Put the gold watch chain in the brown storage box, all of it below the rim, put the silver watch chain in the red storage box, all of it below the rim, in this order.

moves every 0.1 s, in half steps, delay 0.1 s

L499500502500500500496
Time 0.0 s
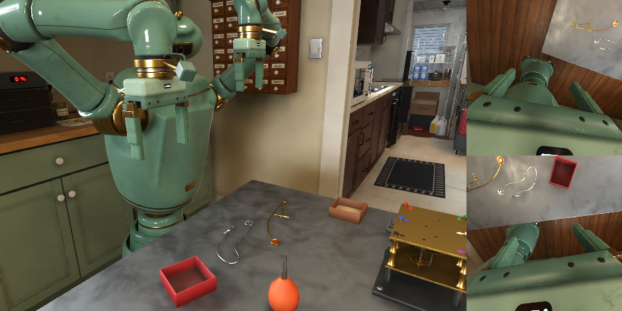C517 R465542386500600500452500412110e395483403 L511521467499600500452500412110e531485534

R499498502 L500506494498504499500
R499498502 L500514483497508497490
L503530465493516495500
L504548446490522494489
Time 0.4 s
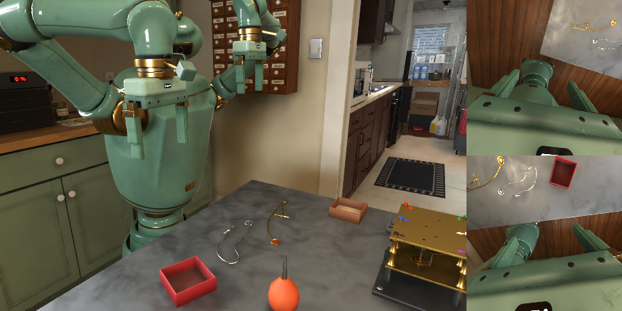C517 R465541386500600500452500412110e395483403 L512524463501600498446499416096e531487532

L505560433487528490500
L507564428485532490489
L507566428485532490500
L508566426483532489489
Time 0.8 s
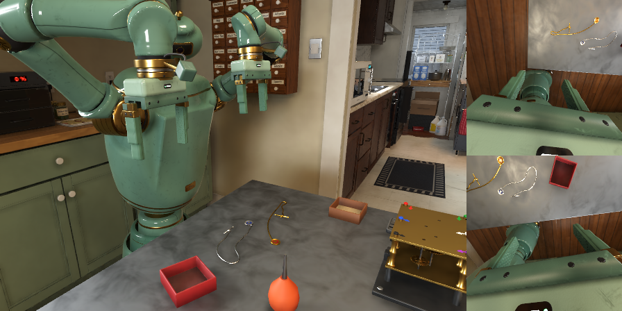C517 R465541386500600500452500412110e395483403 L514538448507599488429496430074e532495523

L506564425483532489500
L505564427483532489489
L505566427485532490500
L507566428485532490489
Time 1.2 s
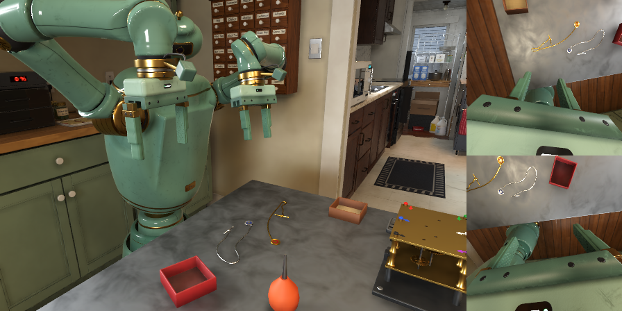C517 R465541386500600500452500412110e395483403 L515553432510596475414495449052e533505514

L508566426483534489500
L508566426483534489493
L506568431484530492500
L505570438486524492500
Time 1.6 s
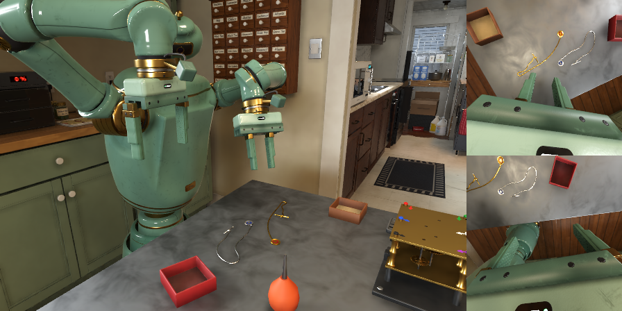C517 R465542386500600500452500412110e395483403 L517567416509592463404498472034e531517507

L504570446490518494500
L504568457493510495500
L504556469494504498500e487550480
L504542480496502499497
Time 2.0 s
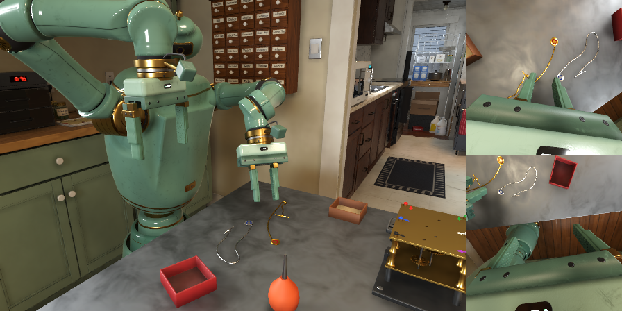C517 R465542386500600500452500412110e395483403 L518582407508590457402500481034e528528501

L502526490498500499497
hold
L500500500500500500500
hold
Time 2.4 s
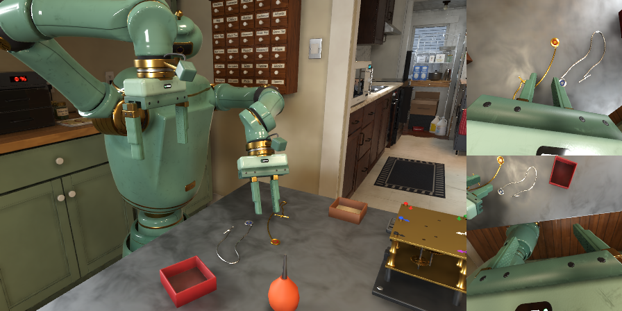C517 R465542386500600500452500412110e395483403 L518585405508590457402500481031e527531500

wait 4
L499498502
hold
L499498502
hold
hold
hold
L499504502
L502508501
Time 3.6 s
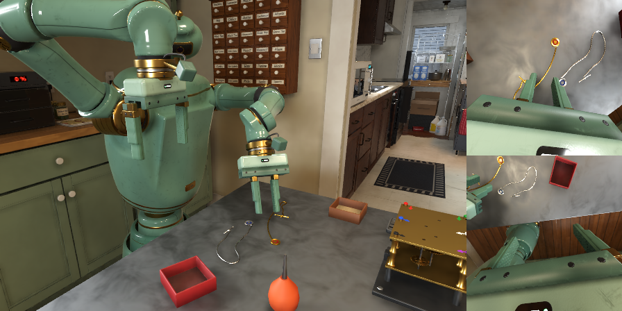C517 R465542386500600500452500412110e395483403 L518585405508590457402500481031e527531500

L504510501
L502510501
L501510503
L501510503
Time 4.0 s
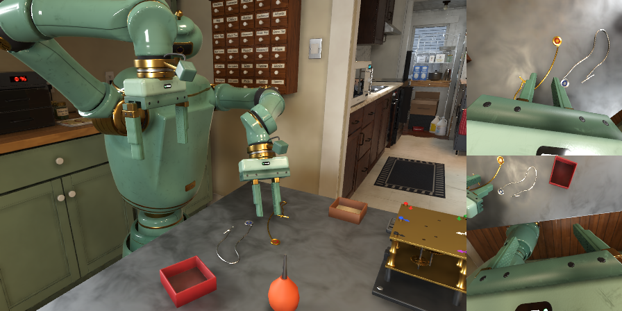C517 R465542386500600500452500412110e395483403 L519588405508590457402500481031e527533500

L502510501
L500510500
L498510499
L499512502
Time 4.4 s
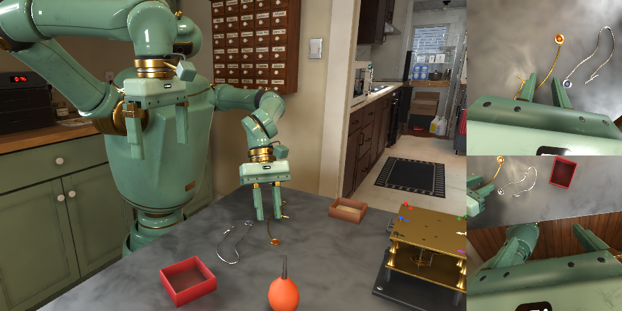C517 R465541386500600500452500412110e395483403 L519590406508590457402500481031e527534500

L500498500
hold
hold
hold
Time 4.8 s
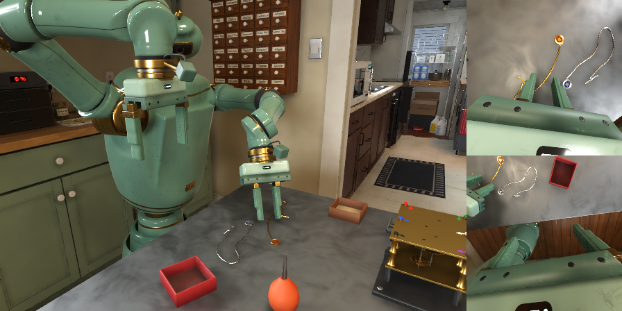C517 R465542386500600500452500412110e395483403 L519590405508590457402500481031e527533500

hold
L499500502
L499500502500500500469
hold
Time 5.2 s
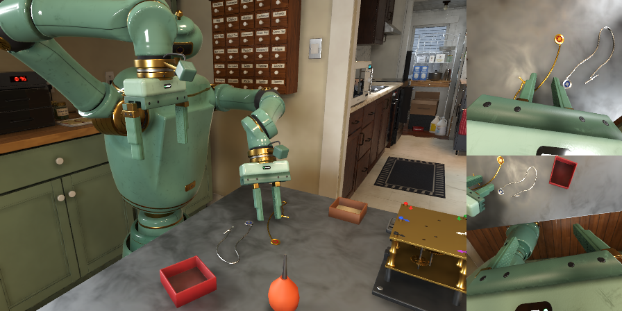C517 R465542386500600500452500412110e395483403 L519590406508590457402500481026e527533500

hold
hold
hold
hold
L500490500
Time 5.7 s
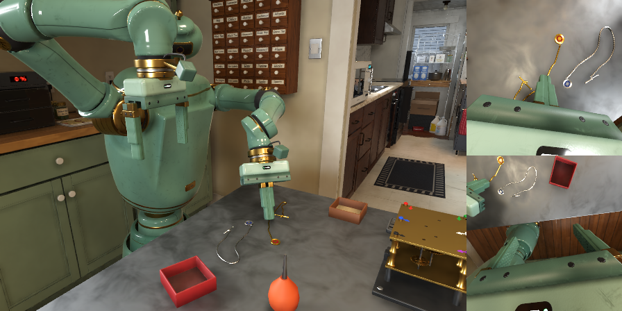C517 R465542386500600500452500412110e395483403 L519590406508590457402500481000e527533500

L500476500498500499500
L504452501494496498500
L507426503492494499500
L509408504492494499500
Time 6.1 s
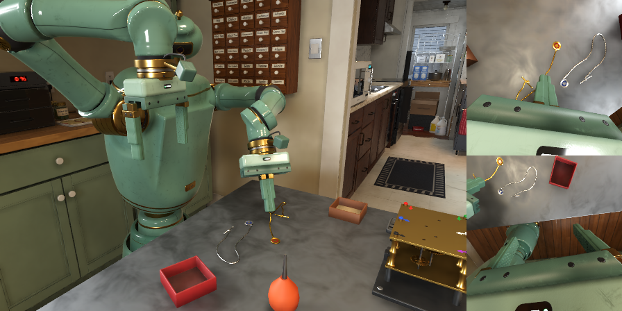C517 R465542386500600500452500412110e395483403 L520580406510588454402500479000e529528502

L507402503491492496500
L507402503491492496500
L509400504490492498500
L510400502490492498500
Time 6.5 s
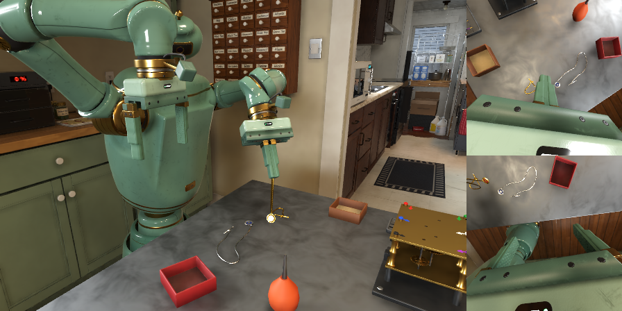C517 R465542386500600500452500412110e395483403 L522558406515585449404500473000e529516505

L508400501491492496500
L508402501491492496500e488460508
L507404503490492498500
L507420503492492499500
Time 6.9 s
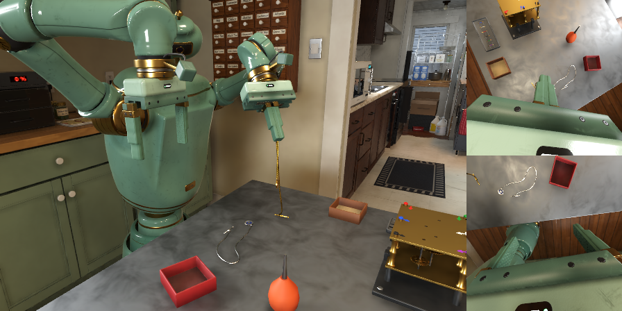C517 R465542386500600500452500412110e395483403 L524537406520580444406500467000e527506507

L506442502
L502466501498498499500
L500486500
hold
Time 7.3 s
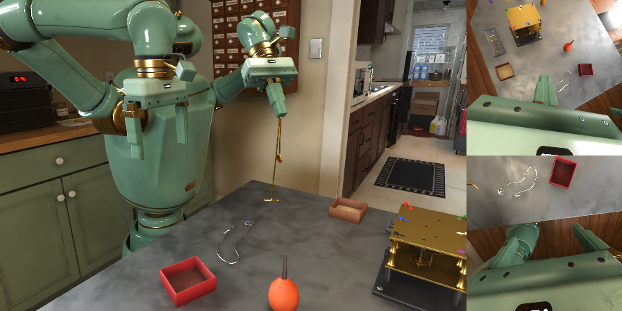C517 R465542386500600500452500412110e395483403 L525529407521579443406500465000e524502508

hold
hold
hold
hold
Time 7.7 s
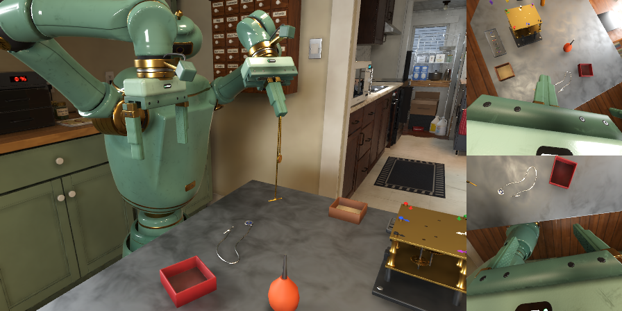C517 R465542386500600500452500412110e395483403 L525529407521579443406500465000e524502508

hold
hold
L512498503498498499500
L526498504496494499500
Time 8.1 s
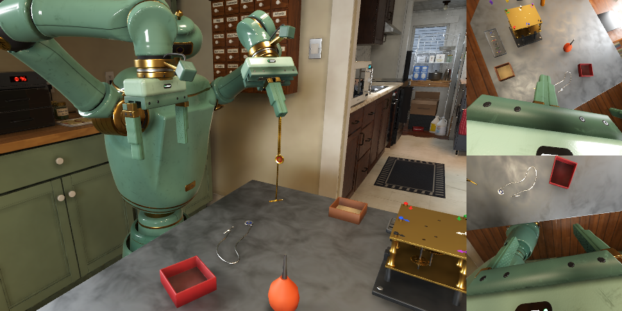C517 R465542386500600500452500412110e395483403 L526529407522579442407500464000e525502508

L551498507493490495500
L574498510491486494500
L586498510491484496500
L594498512489484496500
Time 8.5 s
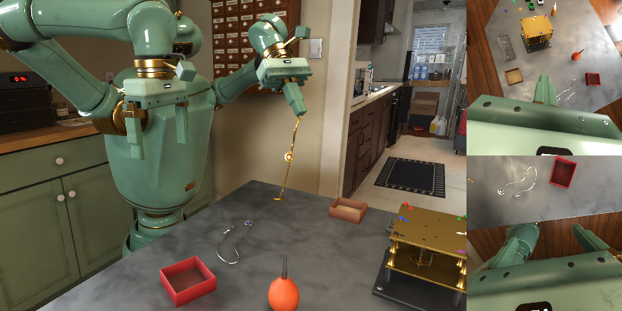C517 R465542386500600500452500412110e395483403 L541529409530575441410500456000e529504512

L596498512490484494500
L594498513490482494500
L584498512491484494500
L572496509491486494500
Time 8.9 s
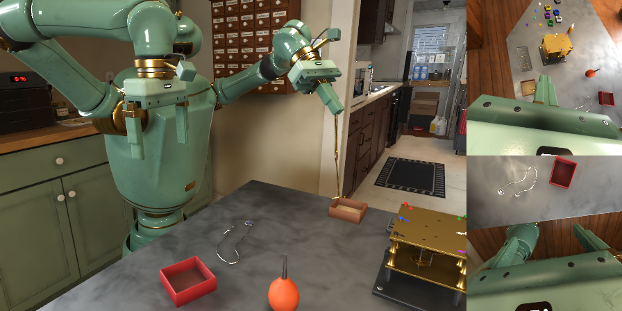C517 R465542386500600500452500412110e395483403 L561529411540569440416500445000e534506515

L547496506
L522498504496496499500
L507498503
hold
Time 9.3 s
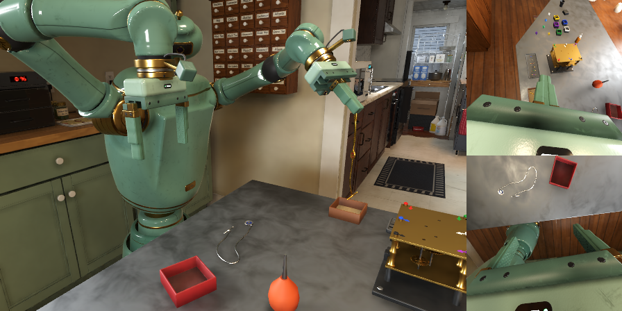C517 R465542386500600500452500412110e395483403 L568529412544566439419500442000e535508516

hold
hold
hold
hold
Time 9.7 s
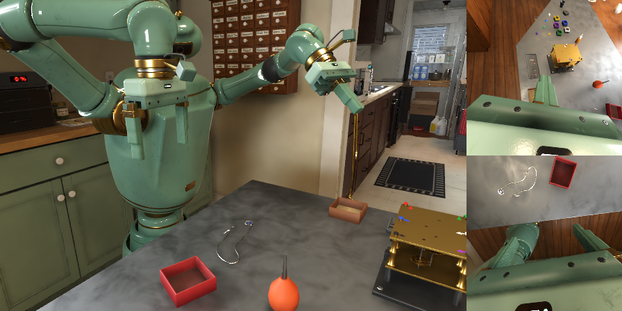C517 R465542386500600500452500412110e395483403 L568529412544566439419500442000e535508516

hold
hold
hold
hold
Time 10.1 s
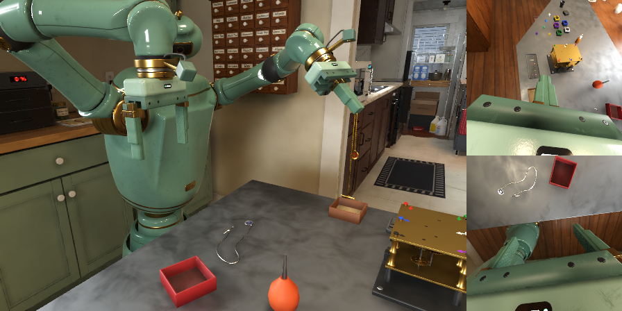C517 R465542386500600500452500412110e395483403 L568529412544566439419500442000e535508516

hold
hold
L500504500
L500508500
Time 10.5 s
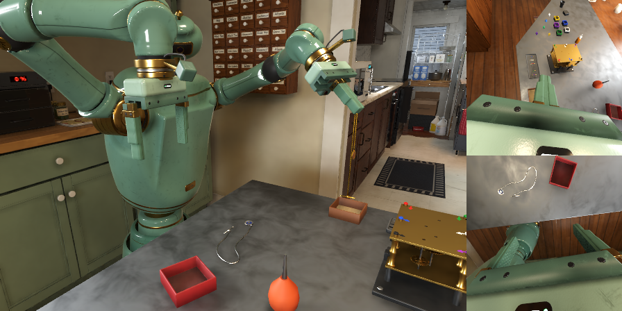C517 R465542386500600500452500412110e395483403 L568529412544566439419500442000e535508516

L498510499
L497508501
L499508502
L499512502
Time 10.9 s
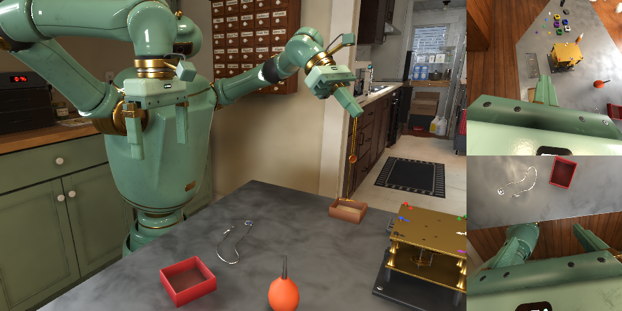C517 R465542386500600500452500412110e395483403 L568531412544566439419500442000e536509516

L500522500
L500536500
L499558502
L497574501e519540505
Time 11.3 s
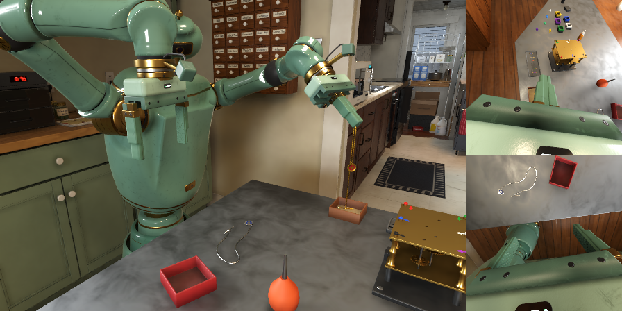C517 R465542386500600500452500412110e395483403 L568539412544566439419500442000e538512517

L498586499e518550503
L500588500e516552502
L499590502502500501500
L499590502503500503500
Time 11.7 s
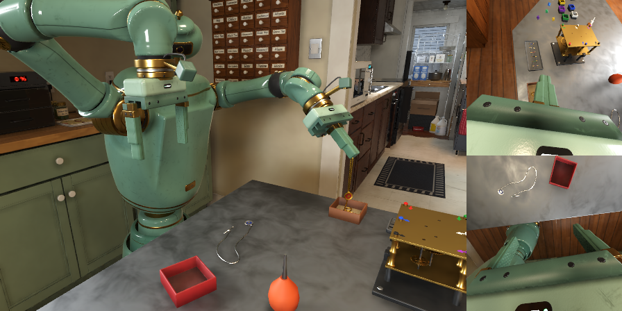C517 R465542386500600500452500412110e395483403 L568559412544567440419500442000e542523518

L499590502505500504500
L497586501507500505500
L497574503507498505500
L497560503505500504500
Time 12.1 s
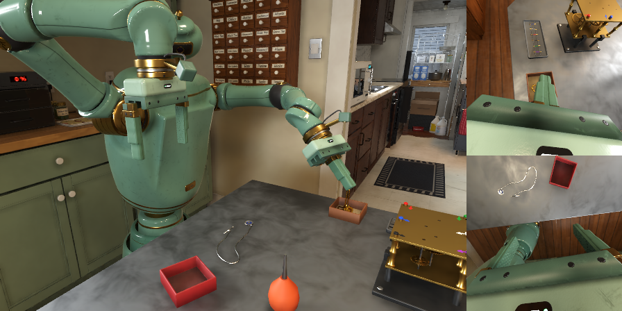C517 R465542386500600500452500412110e395483403 L567577412542571443419500441000e541532516

L499542502504500501500
L499526502502500501516
L500512500
L500502500
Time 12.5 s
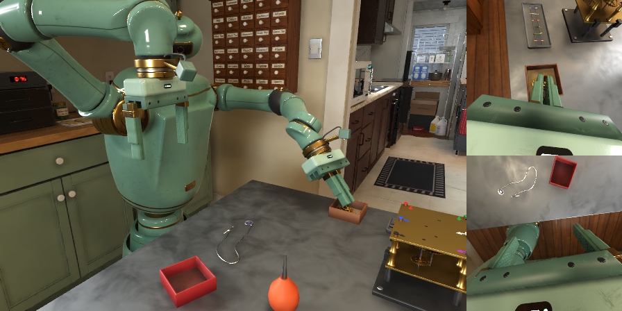C517 R465542386500600500452500412110e395483403 L567584412541572444419500441016e541536515

hold
hold
hold
hold
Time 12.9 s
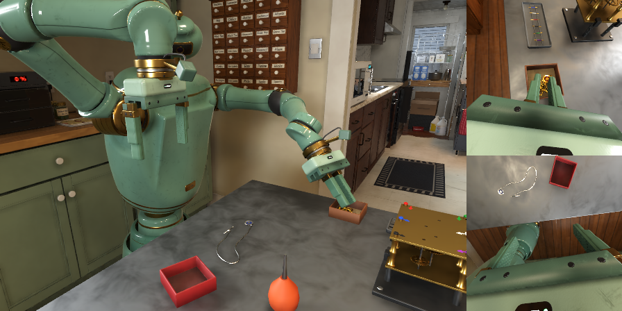C517 R465542386500600500452500412110e395483403 L567584412541572444419500441016e541536515

R510508497498506499493 L499484502
R522522494497514497478 L499468502500500500505
R535536488495524496500e527514476 L497444501
R545546483493532495484e535518471 L492424503500500500540
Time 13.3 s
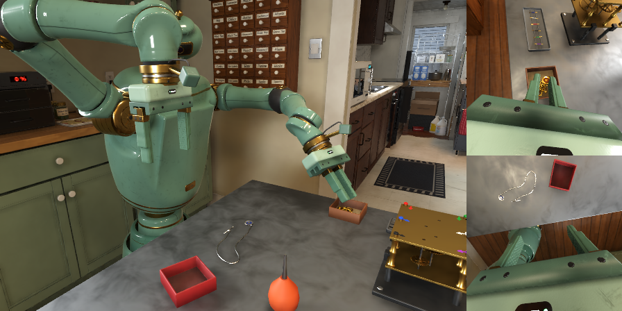C517 R470546384501600498443499418088e399484400 L567578412541572444419500441021e541532515

R550552481494534493500 L482412512
R552554484494534493484e549506481 L471410519500500500540
R552552484492534493500e551512479 L463414522500500500538
R552552482492536493485e550518477 L463426522500500500522
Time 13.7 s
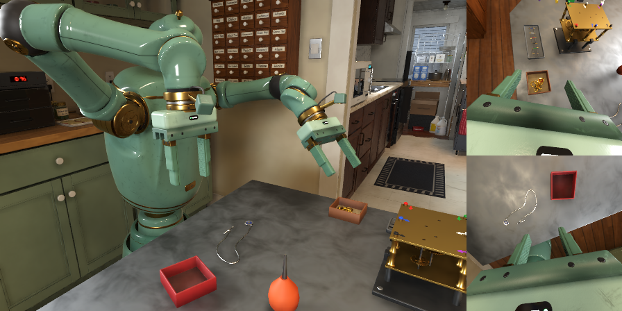C517 R481558381504600492424498435056e410486396 L562559415541572444419500441096e542520519

R555556481492536493500e554522478 L474446518
R554558483492534493489e556524479 L483464510
R552562484492530493500e556530479 L491482505
R547566484494526493497e552536478
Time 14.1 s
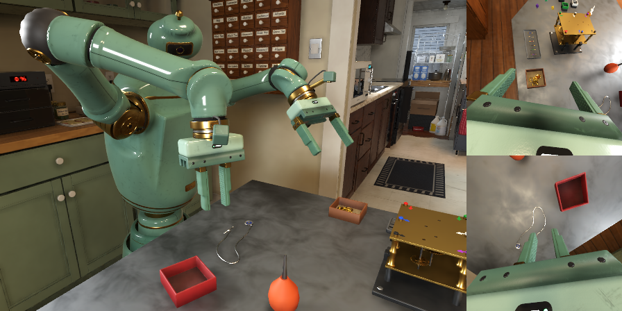C517 R492570377505599486410499456030e422491391 L558550418541572444419500441110e541514521

R539568488495518496500e549536481
R532564491497510497500e540538481
R522550494e524538482
R513536494e514530486
